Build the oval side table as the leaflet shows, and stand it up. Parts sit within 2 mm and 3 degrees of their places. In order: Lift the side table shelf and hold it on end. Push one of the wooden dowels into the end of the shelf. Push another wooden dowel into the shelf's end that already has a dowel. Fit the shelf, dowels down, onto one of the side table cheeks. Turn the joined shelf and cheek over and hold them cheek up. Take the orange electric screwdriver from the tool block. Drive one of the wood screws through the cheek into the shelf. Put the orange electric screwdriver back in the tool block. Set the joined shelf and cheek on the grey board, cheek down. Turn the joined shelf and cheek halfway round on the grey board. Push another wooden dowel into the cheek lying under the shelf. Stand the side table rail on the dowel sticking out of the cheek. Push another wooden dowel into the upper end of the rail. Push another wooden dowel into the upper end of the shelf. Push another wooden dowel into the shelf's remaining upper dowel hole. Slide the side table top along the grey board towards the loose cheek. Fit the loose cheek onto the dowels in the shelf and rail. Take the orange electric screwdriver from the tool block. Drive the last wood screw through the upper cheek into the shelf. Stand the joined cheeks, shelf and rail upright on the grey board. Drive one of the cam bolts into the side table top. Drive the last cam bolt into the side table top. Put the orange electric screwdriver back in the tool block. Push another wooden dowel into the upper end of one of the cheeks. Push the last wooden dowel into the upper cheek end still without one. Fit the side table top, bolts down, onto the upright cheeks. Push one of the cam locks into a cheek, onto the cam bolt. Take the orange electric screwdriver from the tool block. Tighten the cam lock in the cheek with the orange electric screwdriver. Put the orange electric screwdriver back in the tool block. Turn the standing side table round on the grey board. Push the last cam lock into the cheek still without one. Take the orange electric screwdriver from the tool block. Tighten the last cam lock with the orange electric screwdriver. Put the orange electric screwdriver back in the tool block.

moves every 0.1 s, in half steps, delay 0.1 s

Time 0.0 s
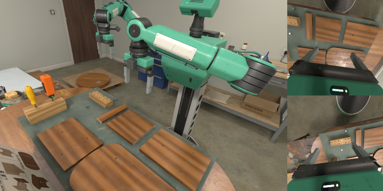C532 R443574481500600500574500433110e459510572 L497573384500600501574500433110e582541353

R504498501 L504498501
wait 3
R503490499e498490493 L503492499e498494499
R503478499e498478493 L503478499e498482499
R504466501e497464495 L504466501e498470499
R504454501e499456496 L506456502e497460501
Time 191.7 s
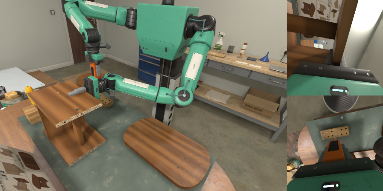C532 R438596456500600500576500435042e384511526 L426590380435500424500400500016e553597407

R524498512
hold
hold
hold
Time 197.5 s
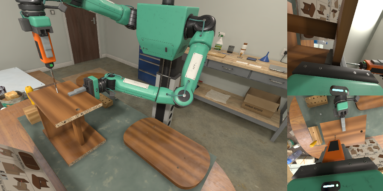C532 R411548386501600501576500435042e409497480 L426590380435500424500400500016e553597407

hold
hold
hold
hold
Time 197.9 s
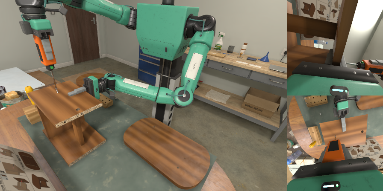C532 R411549386501600501576500435042e409497480 L426590380435500424500400500016e553597407

hold
R504500501
R504506501
R503510503
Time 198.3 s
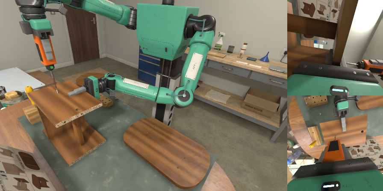C532 R411550386501600501576500435042e409497480 L426590380435500424500400500016e553597407

R503516503
R503518503
R503520503
R502522501
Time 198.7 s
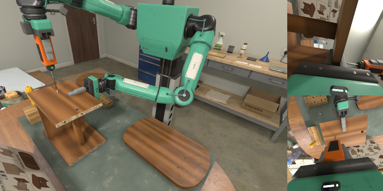C532 R411550387501600501576500435042e408497480 L426590380435500424500400500016e553597407

R502522501
hold
R502524501
hold
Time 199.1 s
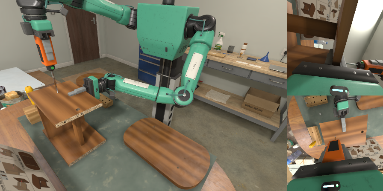C532 R411550386501600501576500435042e409498479 L426590380435500424500400500016e553597407

hold
hold
hold
hold
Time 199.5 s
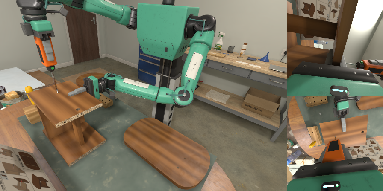C532 R411550386501600501576500435042e409498479 L426590380435500424500400500016e553597407

R501522503
hold
R502522501
R502522501
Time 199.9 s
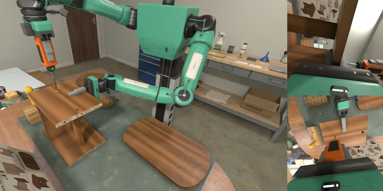C532 R411551387501600501576500435042e409498479 L426590380435500424500400500016e553597407

hold
R503522503
R501522503
R502522501
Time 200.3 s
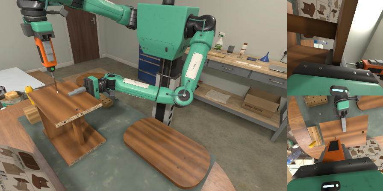C532 R411551387500600501576500435042e408498480 L426590380435500424500400500016e553597407

R502522501
hold
R501522503
R501524503
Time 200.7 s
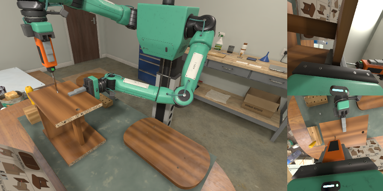C532 R411551386501600501576500435042e408498479 L426590380435500424500400500016e553597407

hold
hold
hold
R502522501
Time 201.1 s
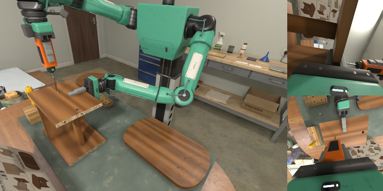C532 R411552386501600501576500435042e408499480 L426590380435500424500400500016e553597407

R502524501
hold
hold
hold
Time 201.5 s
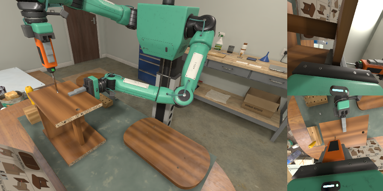C532 R411552386501600501576500436042e408499479 L426590380435500424500400500016e553597407

hold
R501524503
hold
hold
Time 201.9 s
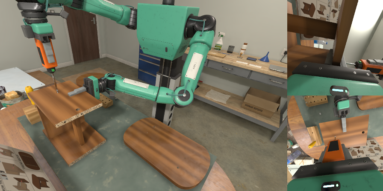C532 R411552386501600501576500436042e408499480 L426590380435500424500400500016e553597407

hold
R502524501
hold
hold
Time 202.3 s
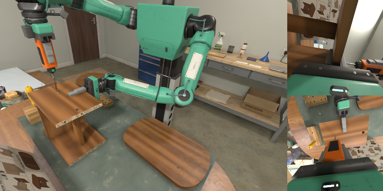C532 R411552386501600501577500436042e408499479 L426590380435500424500400500016e553597407

R501524503
hold
hold
R502524501
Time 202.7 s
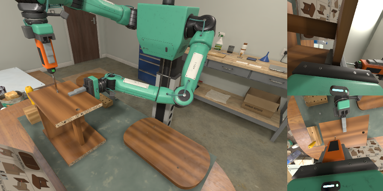C532 R411553386501600501577500436042e408499480 L426590380435500424500400500016e553597407

hold
hold
R501524503
hold
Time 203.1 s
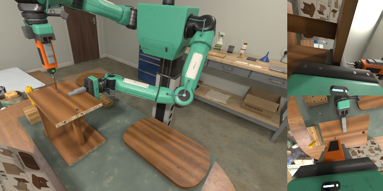C532 R411553386501600501577500436042e408499479 L426590380435500424500400500016e553597407

R501524503
hold
hold
R504524501
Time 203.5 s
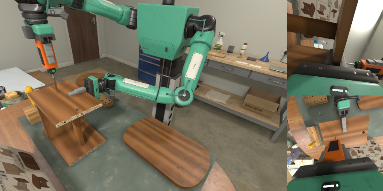C532 R411553386501600501577500436042e408499480 L426590380435500424500400500016e553597407

hold
R501524503
R501524503
hold
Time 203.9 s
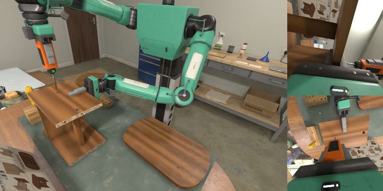C532 R411553386501600501577500436042e408499480 L426590380435500424500400500016e553597407

hold
hold
R501526503
hold
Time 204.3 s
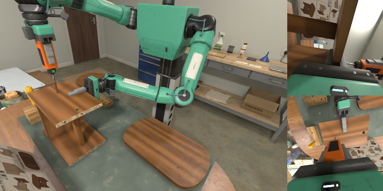C532 R411553386501600501577500436042e408499480 L426590380435500424500400500016e553597407

hold
R502524501
hold
R503524503
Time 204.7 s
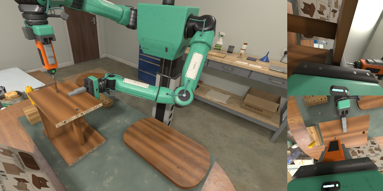C532 R411554386501600501577500436042e408499479 L426590380435500424500400500016e553597407

R503524503
hold
hold
R501524503501502498500
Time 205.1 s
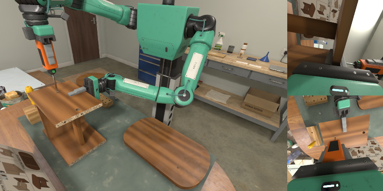C532 R411554386500600501577500436042e408499480 L426590380435500424500400500016e553597407

hold
hold
R504524501
hold
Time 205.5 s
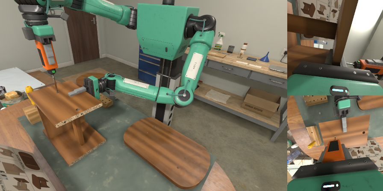C532 R411554387501600501577500436042e408500480 L426590380435500424500400500016e553597407

R504524501
hold
R503526503
hold
